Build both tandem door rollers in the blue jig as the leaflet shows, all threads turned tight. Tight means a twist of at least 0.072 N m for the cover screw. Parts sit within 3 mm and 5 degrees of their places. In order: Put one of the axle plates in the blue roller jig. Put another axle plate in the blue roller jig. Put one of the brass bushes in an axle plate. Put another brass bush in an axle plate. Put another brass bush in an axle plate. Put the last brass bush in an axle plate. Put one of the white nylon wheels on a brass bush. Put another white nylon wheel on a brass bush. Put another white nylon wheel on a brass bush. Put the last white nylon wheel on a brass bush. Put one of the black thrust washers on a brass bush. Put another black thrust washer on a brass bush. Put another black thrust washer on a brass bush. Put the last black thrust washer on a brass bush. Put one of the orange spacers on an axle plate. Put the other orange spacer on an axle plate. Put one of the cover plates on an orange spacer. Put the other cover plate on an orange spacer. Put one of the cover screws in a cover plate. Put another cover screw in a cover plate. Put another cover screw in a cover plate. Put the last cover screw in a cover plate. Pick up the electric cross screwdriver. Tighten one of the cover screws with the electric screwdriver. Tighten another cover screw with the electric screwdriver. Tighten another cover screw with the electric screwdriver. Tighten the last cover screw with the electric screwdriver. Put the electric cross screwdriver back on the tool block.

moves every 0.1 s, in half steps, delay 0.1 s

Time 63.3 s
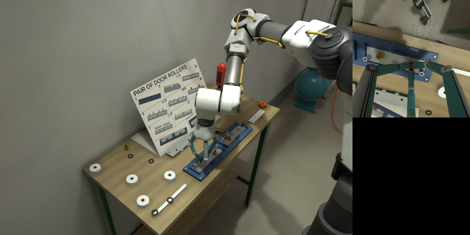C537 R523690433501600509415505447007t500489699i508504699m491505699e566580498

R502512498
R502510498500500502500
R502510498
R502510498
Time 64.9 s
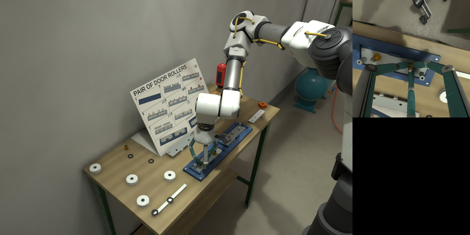C537 R523694433500600509415505447012t500487699i510505699m490506699e565582498

hold
Rt500498500i504503500
hold
R502486498t500499500
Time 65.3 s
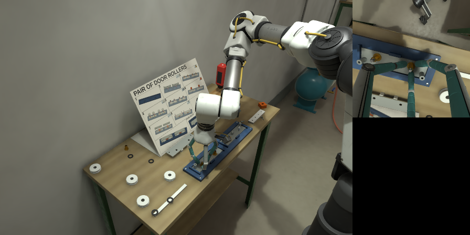C537 R523694433500600509415505447022t500483699i515508699m485509699e565582498

R498466498
R477454495
R441456489
R403468486e455512477
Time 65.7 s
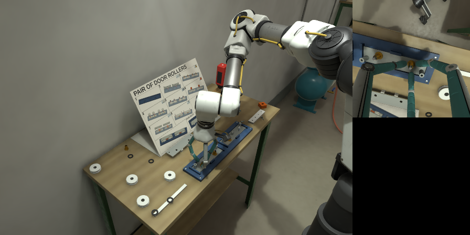C537 R522691433500600509415504447024t500482699i516509699m485509699e565581498

R375482482e436522467
R361490480500508500500e427524459
R360494478500520502500e424528453
R360494490499538506500e432524454
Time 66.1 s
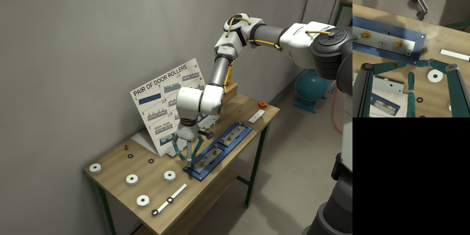C537 R505688431500600509415505447024t500482699i516509699m485509699e557584494

R365496511499556508500
R372498536497570510500
R378498561496578512500
R384500578496580512500
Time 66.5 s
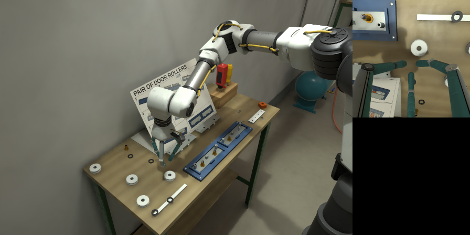C537 R483687432500600508405502470024t500482699i516509699m485509699e547587487

R388500587496580512500
R390500591496580512500
R390500591496580514500
R392500589496578512500e468508469
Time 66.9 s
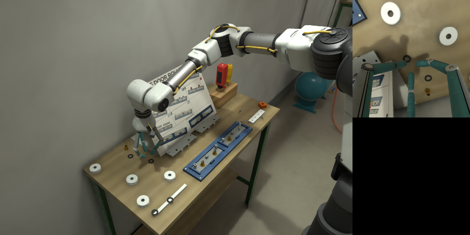C537 R465688445498600506401497513024t500482699i516509699m485509699e544589484

R396500588496576512500
R410504574497564510500
R436514553499546508500
R463518533499528506500
